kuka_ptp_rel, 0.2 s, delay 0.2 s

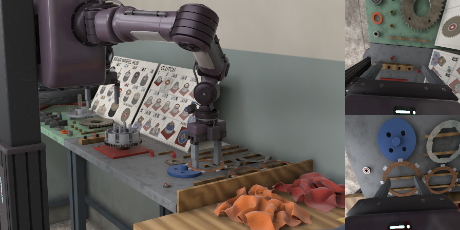R joints 96 77 -123 122 -66 -13 42, 338 -323 59, 0 0 -100, 100 0 0, 66. L joints 116 86 -127 131 -81 -6 44, 321 334 134, 0 0 -100, 100 1 0, 110. Torso joints 760. Base. Camera -521 -1466 508, 53 82 -21, 84 -54 0

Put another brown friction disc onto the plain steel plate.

R: PTP_REL {A1 -1.27, A2 -8.63, A3 3.04, A4 2.83, A5 -1.93, A6 -0.02, A7 11.72}
R: GRIP(71.1)
L: PTP_REL {A1 0.02, A2 0.10, A3 0.02, A4 0.09, A5 -0.05, A6 -0.04, A7 0.01}
